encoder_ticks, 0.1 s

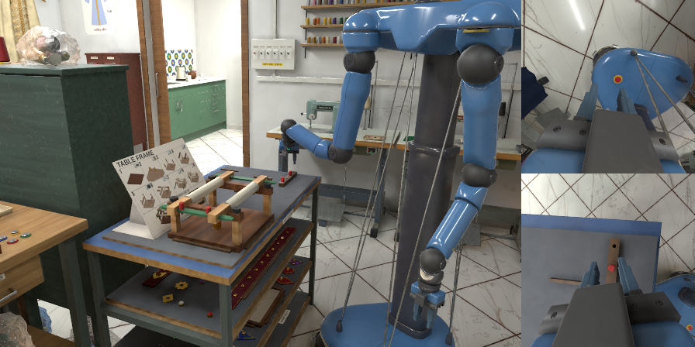R joints 89 4 103 -21 -85 44, 8 -668 888, -36 -35 -87, -71 71 1, 37. L joints -2 -23 69 0 -46 2, 175 213 567, 0 0 -100, 0 -100 0, 38. Torso joints 722. Base. Camera 1280 782 1436, -57 -76 -30, -80 60 0
3059,2089,3220,1804,1077,2547,37,2029,1786,2834,2049,1525,2067,38,722,0,0,2048

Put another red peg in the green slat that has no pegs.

3059,2087,3215,1804,1084,2549,37,2029,1785,2834,2049,1525,2067,38,722,0,0,2048
